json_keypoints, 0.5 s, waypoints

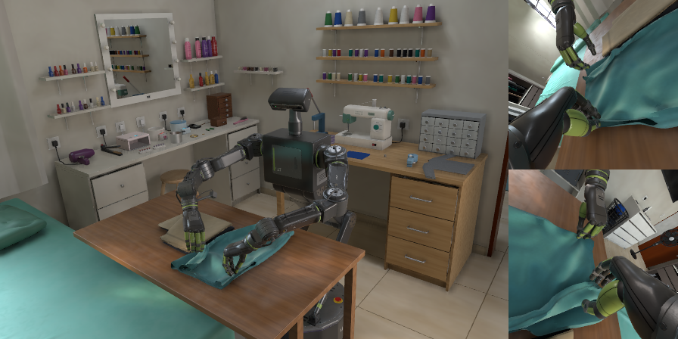R 642 -47 859, 9 -4 -99, 49 87 1, 41, tips 15 18 124, 21 75 125, 4 75 125, -12 76 122, -28 78 110. L 643 135 819, 14 -11 -98, -34 93 -15, 0, tips 15 -40 125, 21 -52 126, 3 -49 126, -12 -47 122, -28 -49 109. Base. Camera 1533 998 1644, -72 -60 -34, -62 78 -5
{"right": {"points": [631.2, -41.5, 978.0, 627.3, -73.4, 858.3, 657.4, -19.9, 858.8], "thumb": [15.0, 18.4, 124.2], "index": [21.2, 74.7, 125.1], "middle": [3.9, 74.9, 125.1], "ring": [-12.4, 75.5, 121.6], "little": [-27.5, 77.9, 109.6]}, "left": {"points": [625.3, 147.3, 937.5, 639.3, 143.9, 817.9, 646.0, 125.3, 820.9], "thumb": [14.8, -40.2, 124.9], "index": [21.5, -52.5, 126.0], "middle": [2.6, -48.6, 125.7], "ring": [-12.2, -47.0, 121.7], "little": [-27.6, -48.7, 109.1]}, "base": [0.0, 0.0, 0.000]}

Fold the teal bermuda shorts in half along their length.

{"right": {"points": [657.0, -31.4, 973.0, 652.8, -64.5, 853.6, 683.8, -11.2, 853.7], "thumb": [15.1, 18.2, 124.2], "index": [21.1, 74.8, 125.0], "middle": [3.9, 75.0, 125.0], "ring": [-12.4, 75.6, 121.5], "little": [-27.5, 78.1, 109.6]}, "left": {"points": [625.4, 147.6, 937.5, 639.4, 144.2, 817.9, 646.1, 125.6, 820.9], "thumb": [19.0, -70.6, 110.4], "index": [19.6, -35.4, 118.8], "middle": [4.7, -39.6, 120.8], "ring": [-12.2, -47.4, 121.7], "little": [-28.0, -49.2, 109.0]}}
